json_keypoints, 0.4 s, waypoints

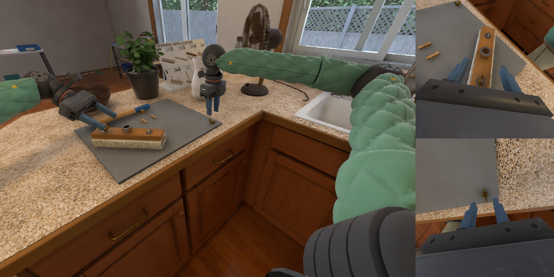R 692 -449 74, 0 0 -100, 28 -96 0, 36. L 776 -59 107, -49 -66 -58, -80 60 -1, 70. Base. Camera 136 -53 407, 68 -46 -57, -55 -83 0
{"right": {"points": [692.1, -449.9, 194.4, 684.7, -422.7, 74.5, 700.2, -476.3, 74.3]}, "left": {"points": [834.7, 19.9, 176.4, 740.4, -31.9, 106.7, 812.4, -86.0, 107.7]}, "base": [0.0, 0.0, 0.000]}

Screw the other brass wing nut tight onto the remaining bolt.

{"right": {"points": [696.6, -449.2, 144.8, 687.9, -422.7, 24.8, 704.2, -476.1, 24.8]}, "left": {"points": [825.6, 4.7, 130.3, 730.8, -46.7, 61.0, 802.7, -100.8, 61.2]}}
